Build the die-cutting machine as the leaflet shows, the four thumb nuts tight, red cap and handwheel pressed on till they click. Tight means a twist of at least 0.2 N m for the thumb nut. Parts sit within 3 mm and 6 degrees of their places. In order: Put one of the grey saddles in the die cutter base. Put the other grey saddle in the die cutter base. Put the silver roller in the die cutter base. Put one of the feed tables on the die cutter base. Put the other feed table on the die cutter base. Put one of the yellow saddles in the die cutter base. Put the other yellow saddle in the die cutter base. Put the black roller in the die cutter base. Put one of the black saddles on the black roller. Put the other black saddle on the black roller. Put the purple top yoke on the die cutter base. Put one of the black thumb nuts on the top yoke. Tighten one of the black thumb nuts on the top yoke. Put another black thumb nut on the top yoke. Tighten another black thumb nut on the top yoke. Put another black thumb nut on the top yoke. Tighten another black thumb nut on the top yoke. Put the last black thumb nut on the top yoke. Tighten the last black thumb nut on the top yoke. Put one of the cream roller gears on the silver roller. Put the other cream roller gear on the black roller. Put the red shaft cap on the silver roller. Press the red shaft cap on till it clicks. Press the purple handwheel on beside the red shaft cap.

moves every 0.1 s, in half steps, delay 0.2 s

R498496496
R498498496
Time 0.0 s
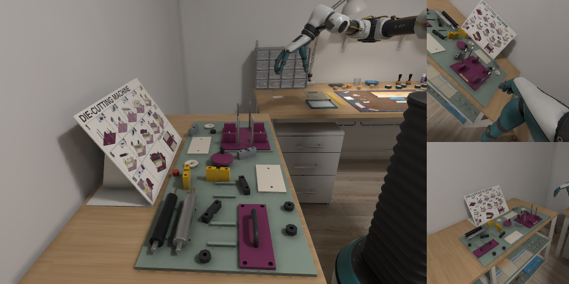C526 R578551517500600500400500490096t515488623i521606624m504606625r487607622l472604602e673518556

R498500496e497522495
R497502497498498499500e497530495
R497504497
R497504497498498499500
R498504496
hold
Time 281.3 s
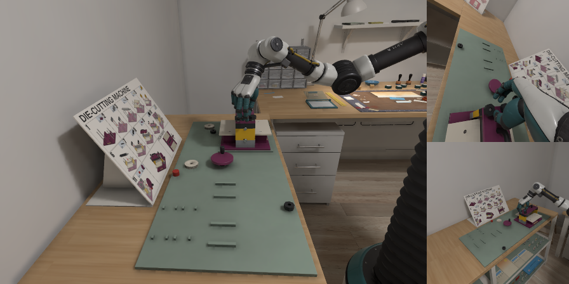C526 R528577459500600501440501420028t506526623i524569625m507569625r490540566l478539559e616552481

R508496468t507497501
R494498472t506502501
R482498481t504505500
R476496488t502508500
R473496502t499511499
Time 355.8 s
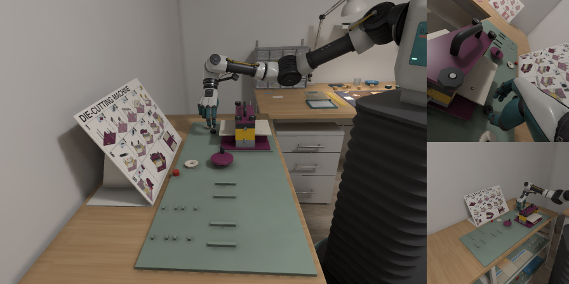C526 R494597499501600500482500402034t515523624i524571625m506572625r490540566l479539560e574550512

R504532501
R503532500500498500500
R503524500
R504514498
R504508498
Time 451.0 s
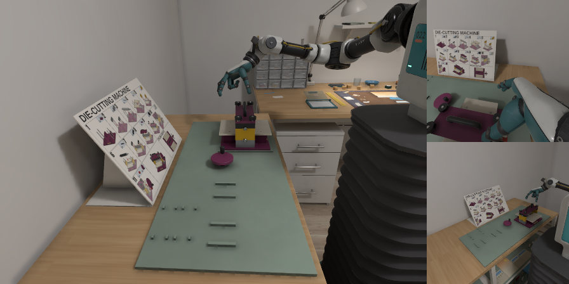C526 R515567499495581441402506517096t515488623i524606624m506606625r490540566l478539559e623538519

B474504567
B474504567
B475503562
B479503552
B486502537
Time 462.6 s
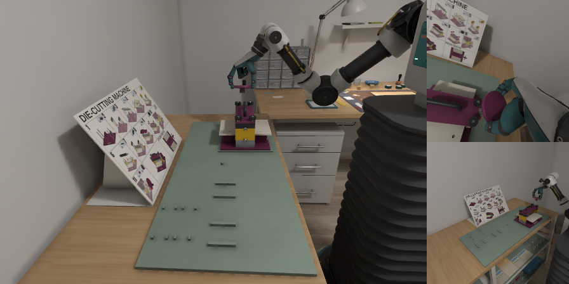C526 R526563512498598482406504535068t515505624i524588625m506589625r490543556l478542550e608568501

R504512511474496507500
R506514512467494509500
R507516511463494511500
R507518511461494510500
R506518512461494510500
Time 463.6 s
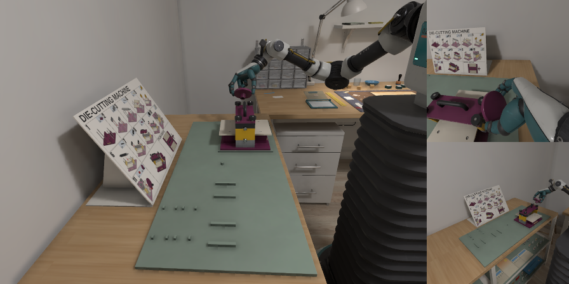C526 R528572517490572432403507521068t516505625i523588625m506588625r490543556l478542550e633558530

R506520512463496511500
R504518511463494511500
R502518510463494511500
R502520510463494508500t501538494
R504524508463494508500
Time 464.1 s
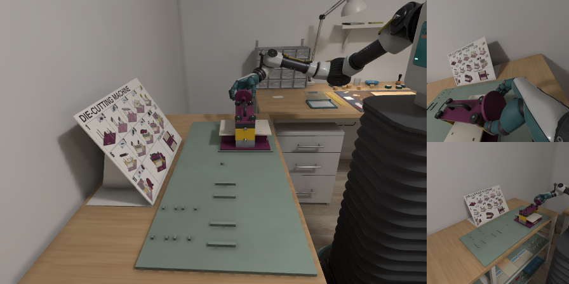C526 R528577520489544411401504514068t517505625i523588625m506588625r490543556l478542550e633557530

R502524507468494508500
R503526505474496507500
R504526501483496505500
R504528498493498502500
R503520497
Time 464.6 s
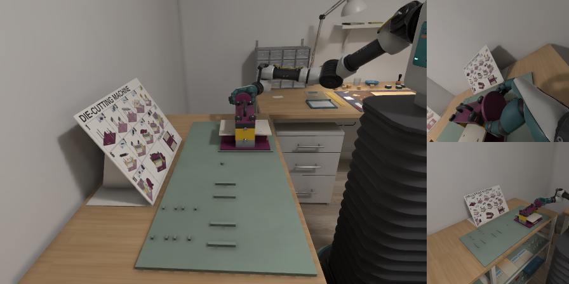C526 R528583522491515402400501509068t516505625i523588626m506588625r490543556l478542550e622558525

R503512497500500500500
R504504495
hold
hold
hold
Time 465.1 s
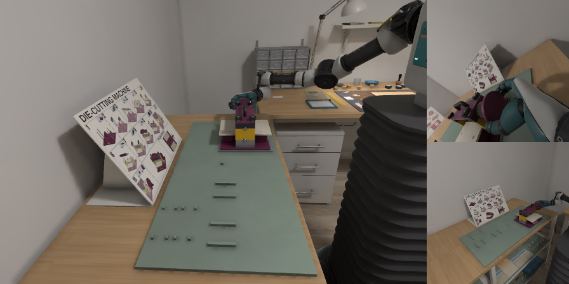C526 R528588522492513401400500508068t515505625i523588626m506588625r490543556l478542550e618557523

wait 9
R504494498
hold
hold
hold
R502494488
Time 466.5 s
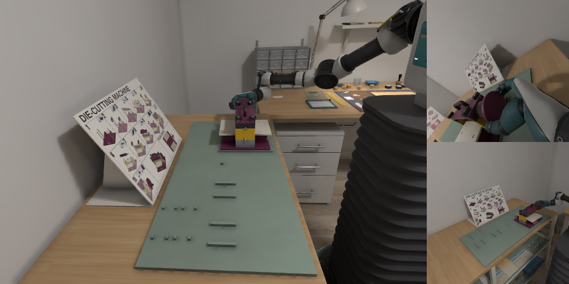C526 R529588522492513401400500508068t515505625i523588626m506588625r490543556l478542550e619557524

R501494483499500502500
R502496478
R502496478
R502496481
R501494486
R502496488498500499500
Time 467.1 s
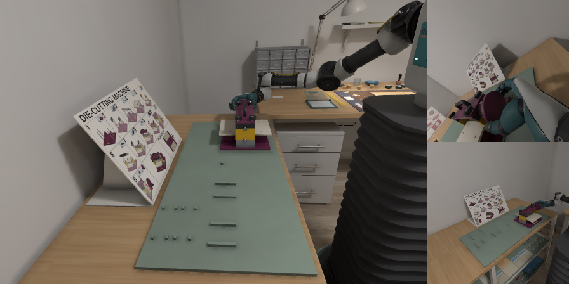C526 R528588518492513401400500508068t515505625i523588626m506588625r490543556l478542550e622560523

R502494491
hold
hold
hold
R502496494
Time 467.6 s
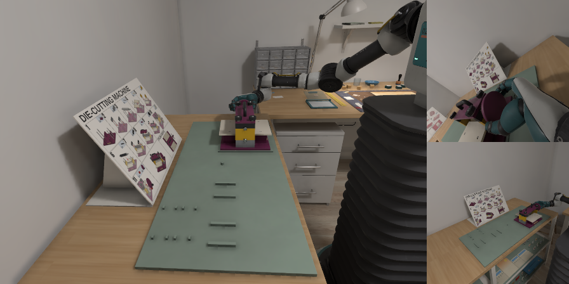C526 R528588517492512401400500508068t515505625i523588626m506589625r490543556l478542550e623561523

R502496491
R502496488
R503496487
R501496486
R501494483
R502494481
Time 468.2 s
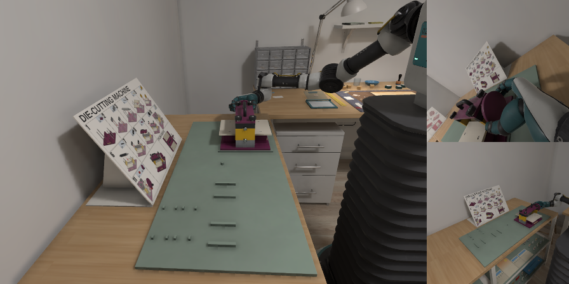C526 R528588515492512401400500509068t515505625i523588625m506589625r490543556l478542550e624562522

R502494481
hold
hold
R501496486
R502496488
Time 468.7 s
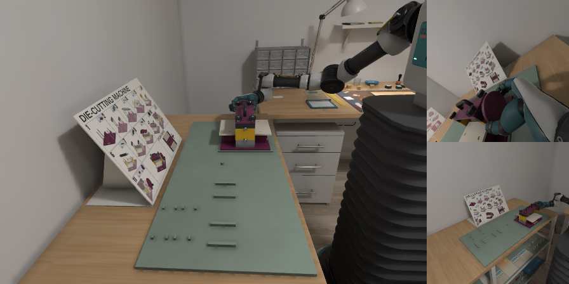C526 R528588515491512401400501509068t514505624i523588625m506589625r490543556l478542550e625562523

R503496497
R503494503
R503494505
R502496507
R503496505
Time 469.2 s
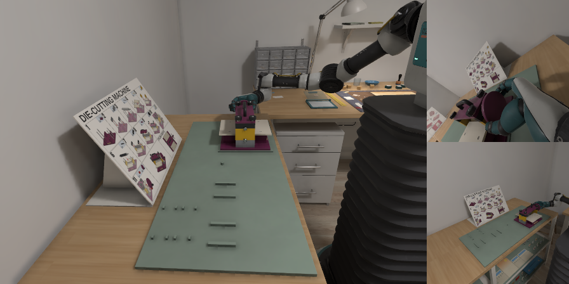C526 R528588515492512401400500508068t514505625i523588626m506589625r490543556l478542550e623561522

hold
hold
R503494500
R504494498
R504496495
R503496493
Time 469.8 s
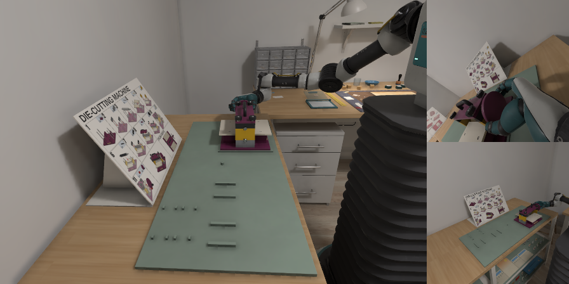C526 R528588516492512401400500508068t515505625i523588626m506588625r490543556l478542550e623561523

hold
Rt504539493m500481497
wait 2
Rt502520499i499490500m500490499
Rt499500500i500499500m500499500
Rt500498500i500502500m500502500
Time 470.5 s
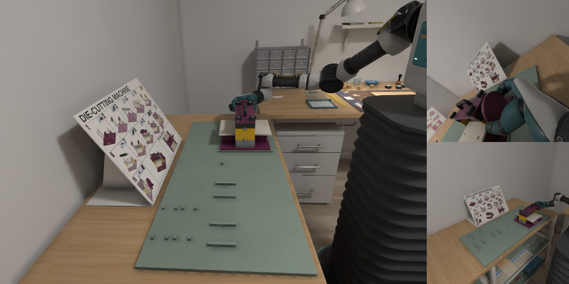C526 R528588515492512401400500508069t515505624i523589626m506589625r490543556l478542550e624561523

Rt500496500i500504500m500504500
Rt500493500i500507500m500507500r500499502l500499501
Rt500495500i500506500m501506500r500497503l501498505
Rt500498500i500502500m501502500r500498506l500499504
Rr500499504l501498504
R502496501t500501500l501499504
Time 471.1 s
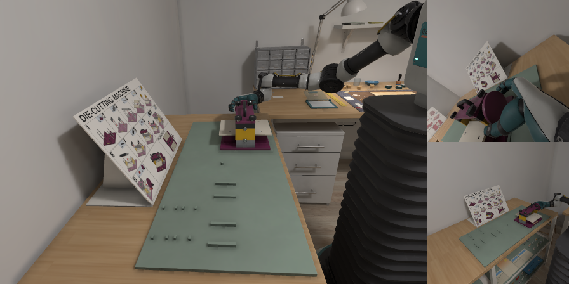C526 R528588515492512401400500508084t515497624i523597626m506597625r490541559l478540554e623562522

R502496504r500500502l501499504
R504494511r500500502
R505494522r500500502
R508492535r500500502l500500501
R514484547r500500502
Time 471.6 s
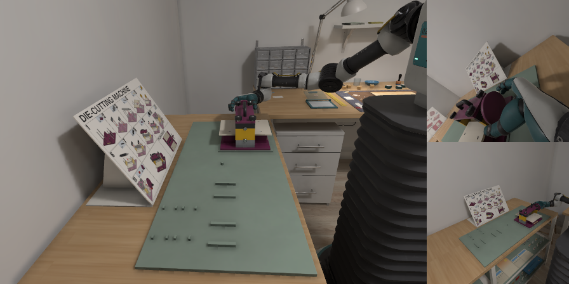C526 R528588517492512401400500508082t515498624i523596626m507596625r490540564l479539559e621560523

R520470555
R527454555
R533446552
R534444548
R530450539
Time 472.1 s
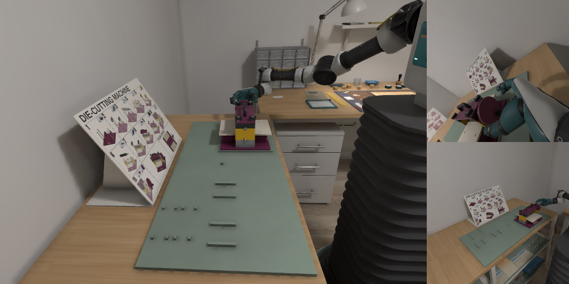C526 R533582531492512401400500508082t515498624i523596626m507596625r490540566l479539560e619551529

R521464525
R512478510
hold
hold
R504494495
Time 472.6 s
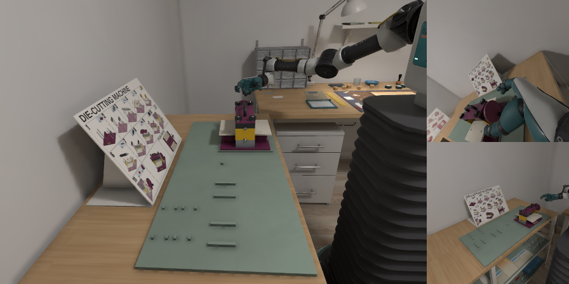C526 R537573540492512401400500508082t515498624i523596626m507596625r490540566l479539560e622548532

hold
hold
hold
hold
hold
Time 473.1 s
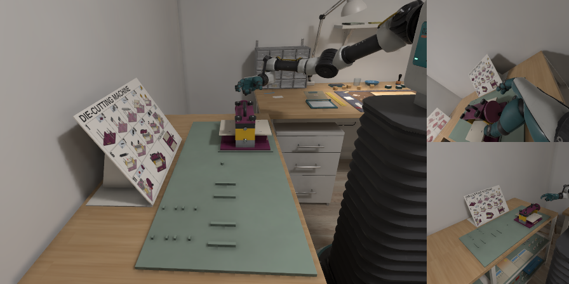C526 R538573540492512401400500508082t515498624i523596626m507596625r490540566l479539560e622548532

hold
hold
hold
hold
hold
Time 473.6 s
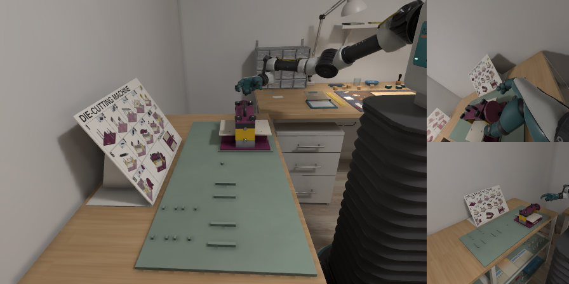C526 R538573540492512401400500508082t515498624i523596626m507596625r490540566l479539560e622548532

done
